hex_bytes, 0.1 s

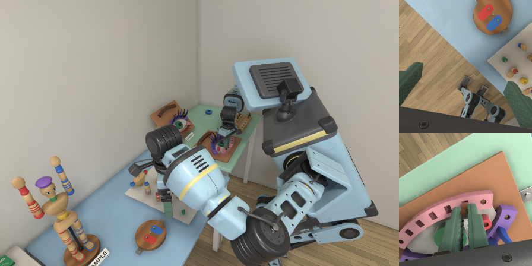R 155 689 981, -1 100 0, -68 0 -74, 8. L -94 495 429, -1 100 0, -9 0 100, 110. Base. Camera 1492, 0 53 85, 100 1 0

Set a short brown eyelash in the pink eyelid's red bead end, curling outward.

80180181C800800800FFB800800800800800800000800800800
